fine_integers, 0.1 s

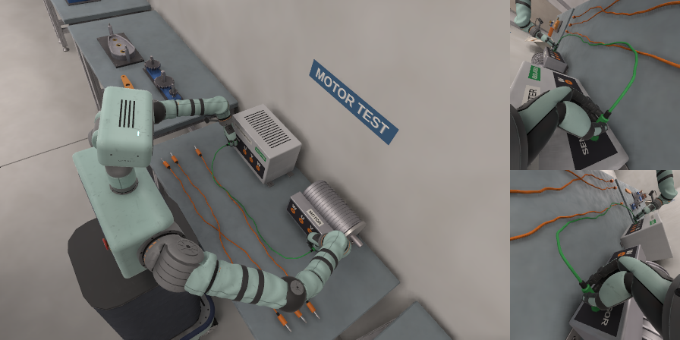R 550 -295 68, 23 -13 -97, -3 99 -14, 9, tips 13 26 104, 19 47 106, 3 48 106. L 541 322 70, 21 14 -97, -2 99 14, 9, tips 12 -27 104, 18 -48 105, 4 -48 105. Base. Camera -57 -539 1208, 42 46 -78, 83 -55 12
55002,-29523,6847,-625,29088,-2041,906,1256,2583,10448,1948,4718,10616,332,4782,10552,54132,32163,6971,-100,29250,2129,890,1238,-2678,10435,1761,-4819,10530,371,-4838,10535,0,0,0

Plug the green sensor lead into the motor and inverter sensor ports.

55329,-29547,6787,-641,29085,-2040,0,1456,5083,9448,1683,2951,9819,409,3988,10158,54374,32217,7012,-99,29244,2126,0,1438,-4978,9435,1614,-3220,9826,375,-4042,10139,15,4,-2
